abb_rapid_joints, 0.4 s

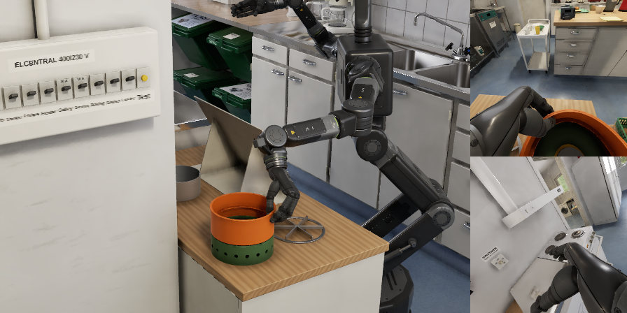R joints 32 76 19 121 -103 65 -84, 448 -348 1264, 60 73 -33, 78 -62 5, 96, tips 15 -12 123, 21 106 124, 4 106 125, -13 107 122, -28 104 102. L joints 62 79 -58 52 45 -80 135, 354 841 921, 39 36 -84, 82 -55 14, 0, tips 15 -40 124, 22 -51 125, 4 -51 124, -12 -46 120, -28 -49 109. Torso joints 263. Base. Camera 417 2567 1782, 2 -93 -37, -100 -2 1
T_ROB_R: MoveAbsJ [31.8,75.8,19.0,121.3,-103.1,65.2,-84.2], vmax, fine, tool0;
T_ROB_R: g_MoveTo 96.0;
T_ROB_R: Set_thumb [14.9,-12.0,123.1];
T_ROB_R: Set_index [21.1,105.6,124.2];
T_ROB_R: Set_middle [3.9,106.3,125.3];
T_ROB_R: Set_ring [-12.5,106.7,121.6];
T_ROB_R: Set_little [-28.1,104.4,102.2];
T_ROB_L: MoveAbsJ [62.4,79.2,-58.5,52.5,45.0,-80.0,135.2], vmax, fine, tool0;
T_ROB_L: g_MoveTo 0.0;
T_ROB_L: Set_thumb [15.4,-39.9,123.7];
T_ROB_L: Set_index [21.6,-51.5,125.4];
T_ROB_L: Set_middle [4.2,-50.7,124.4];
T_ROB_L: Set_ring [-12.1,-46.4,120.3];
T_ROB_L: Set_little [-27.9,-48.5,109.3];
Set_torso [263.0];
Set_base [0.0,0.0,0.0];

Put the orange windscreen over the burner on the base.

T_ROB_R: MoveAbsJ [32.1,76.1,18.5,121.3,-103.0,65.0,-84.0], vmax, fine, tool0;
T_ROB_L: MoveAbsJ [60.0,80.4,-57.6,48.2,50.5,-64.8,117.4], vmax, fine, tool0;
T_ROB_L: Set_thumb [16.8,-68.1,109.7];
T_ROB_L: Set_index [19.2,-34.7,117.3];
T_ROB_L: Set_middle [4.2,-45.0,121.3];
T_ROB_L: Set_ring [-11.6,-43.0,118.3];
T_ROB_L: Set_little [-27.8,-49.4,109.3];
